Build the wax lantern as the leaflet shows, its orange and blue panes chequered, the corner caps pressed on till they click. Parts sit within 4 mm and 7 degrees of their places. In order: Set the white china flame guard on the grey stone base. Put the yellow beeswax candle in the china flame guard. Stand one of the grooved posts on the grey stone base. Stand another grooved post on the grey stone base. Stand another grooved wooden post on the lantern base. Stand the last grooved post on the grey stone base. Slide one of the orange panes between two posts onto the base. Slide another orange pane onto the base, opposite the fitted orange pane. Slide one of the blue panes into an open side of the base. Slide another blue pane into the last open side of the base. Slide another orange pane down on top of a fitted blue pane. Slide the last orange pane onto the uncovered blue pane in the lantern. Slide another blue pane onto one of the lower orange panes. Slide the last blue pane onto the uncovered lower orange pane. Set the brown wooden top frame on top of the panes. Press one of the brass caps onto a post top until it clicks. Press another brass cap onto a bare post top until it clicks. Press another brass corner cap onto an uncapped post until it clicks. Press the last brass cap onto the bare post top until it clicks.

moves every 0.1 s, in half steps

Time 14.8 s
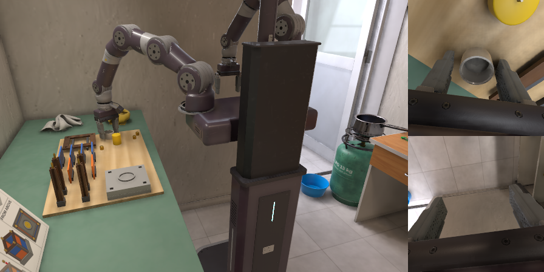C524 R528591581500600500406500467094e560481547 L390633551500600500438500422063e429523529

L502496499500500500476
hold
hold
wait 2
L502498499501500502493
L502498499501500502504
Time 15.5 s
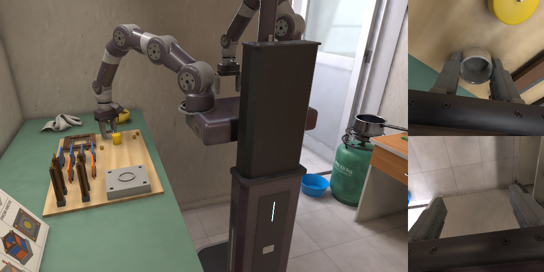C524 R528591581500600500406500467094e560481547 L390633551500600500438500422044e429523529

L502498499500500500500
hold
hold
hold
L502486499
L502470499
